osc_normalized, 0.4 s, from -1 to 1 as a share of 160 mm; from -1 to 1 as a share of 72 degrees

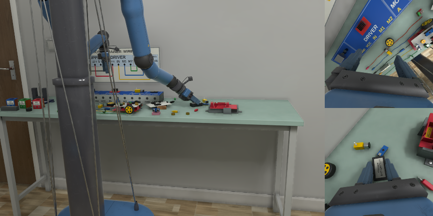R 532 -465 831, 43 -63 -64, -82 -57 0, 37. L 547 127 1025, 1 -2 -100, -85 -53 0, 94. Base. Camera -1348 -683 1270, 94 22 -24, 22 -98 -3

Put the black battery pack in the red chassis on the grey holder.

[-0.005, 0.000, 0.100, 0.000, 0.000, 0.000, 1.00, 0.000, 0.000, 0.000, 0.000, 0.000, 0.000, -1.00, 0.000, 0.000, 0.000]
